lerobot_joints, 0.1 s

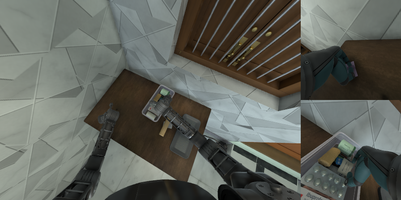R joints 11 15 -41 90 -19 -84 81, 489 -156 802, 0 -3 -100, 77 -64 2, 20, tips 17 22 106, 17 72 108, 6 43 74, -11 43 70. L joints -3 13 -15 89 -26 -90 120, 422 344 757, 19 3 -98, 16 -99 0, 0, tips 18 -37 105, 19 -50 107, 6 -44 68, -10 -41 60. Torso joints 466. Base. Head -6 69. Camera 216 -6 1604, 36 -4 -93, -10 -99 0
{"right_j1.pos": 10.9, "right_j2.pos": 14.9, "right_j3.pos": -41.3, "right_j4.pos": 90.5, "right_j5.pos": -19.4, "right_j6.pos": -83.7, "right_j7.pos": 81.5, "right_grip.pos": 21, "right_thumb_x.pos": 16.8, "right_thumb_y.pos": 22.0, "right_thumb_z.pos": 106.2, "right_index_x.pos": 16.6, "right_index_y.pos": 71.8, "right_index_z.pos": 108.0, "right_middle_x.pos": 6.4, "right_middle_y.pos": 43.2, "right_middle_z.pos": 74.0, "right_ring_x.pos": -10.6, "right_ring_y.pos": 42.9, "right_ring_z.pos": 69.9, "left_j1.pos": -3.0, "left_j2.pos": 12.7, "left_j3.pos": -14.9, "left_j4.pos": 88.9, "left_j5.pos": -26.1, "left_j6.pos": -90.4, "left_j7.pos": 119.9, "left_grip.pos": 0, "left_thumb_x.pos": 18.1, "left_thumb_y.pos": -37.3, "left_thumb_z.pos": 105.4, "left_index_x.pos": 19.4, "left_index_y.pos": -50.2, "left_index_z.pos": 107.0, "left_middle_x.pos": 6.3, "left_middle_y.pos": -43.7, "left_middle_z.pos": 67.9, "left_ring_x.pos": -9.9, "left_ring_y.pos": -40.7, "left_ring_z.pos": 60.0, "t1.pos": 466.1, "forward.pos": 0.0, "left.pos": 0.0, "turn_left.pos": 0.0, "pan.pos": -5.8, "tilt.pos": 68.7}

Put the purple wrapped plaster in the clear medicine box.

{"right_j1.pos": 11.6, "right_j2.pos": 16.8, "right_j3.pos": -40.7, "right_j4.pos": 97.8, "right_j5.pos": -17.0, "right_j6.pos": -89.2, "right_j7.pos": 79.2, "right_grip.pos": 21, "right_thumb_x.pos": 16.7, "right_thumb_y.pos": 21.8, "right_thumb_z.pos": 106.2, "right_index_x.pos": 16.5, "right_index_y.pos": 71.5, "right_index_z.pos": 107.6, "right_middle_x.pos": 6.4, "right_middle_y.pos": 43.8, "right_middle_z.pos": 73.5, "right_ring_x.pos": -10.1, "right_ring_y.pos": 41.4, "right_ring_z.pos": 68.0, "left_j1.pos": -3.9, "left_j2.pos": 13.9, "left_j3.pos": -14.6, "left_j4.pos": 93.7, "left_j5.pos": -25.5, "left_j6.pos": -92.9, "left_j7.pos": 117.2, "left_grip.pos": 0, "left_thumb_x.pos": 18.8, "left_thumb_y.pos": -45.2, "left_thumb_z.pos": 101.6, "left_index_x.pos": 21.3, "left_index_y.pos": -42.7, "left_index_z.pos": 102.3, "left_middle_x.pos": 6.3, "left_middle_y.pos": -43.7, "left_middle_z.pos": 64.9, "left_ring_x.pos": -9.9, "left_ring_y.pos": -41.7, "left_ring_z.pos": 57.0, "t1.pos": 466.3, "forward.pos": -0.1, "left.pos": 0.0, "turn_left.pos": 0.0, "pan.pos": -5.9, "tilt.pos": 68.6}
